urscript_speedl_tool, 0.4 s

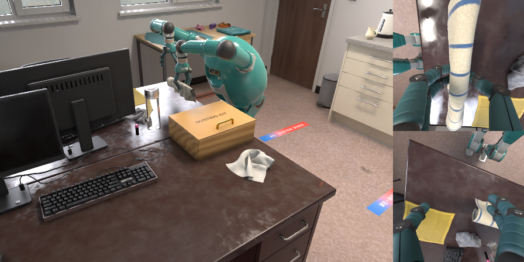R -164 611 1853, 0 100 0, 84 0 -55, 110, tips 0 -64 145, 12 63 147, -12 63 147. L -78 670 1653, -1 100 0, -81 0 -59, 23, tips 0 22 145, 12 -18 147, -12 -17 147. Base. Camera 810, 0 51 86, 100 -1 0

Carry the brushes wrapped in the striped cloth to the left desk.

speedl(in_tool([-0.022, 0.013, -0.012, 0.00, 0.00, 0.08]), a=5) # right
rq_move(32) # right
set_thumb([0.000, 0.000, 0.000]) # right
set_index([0.000, 0.000, 0.000]) # right
set_middle([0.000, 0.000, 0.000]) # right
speedl(in_tool([0.021, -0.003, -0.033, 0.00, 0.00, -0.20]), a=5) # left
rq_move(238) # left
set_thumb([0.000, 0.000, 0.000]) # left
set_index([0.000, 0.000, 0.000]) # left
set_middle([0.000, 0.000, 0.000]) # left
set_base([0.000, 0.000, 0.000])
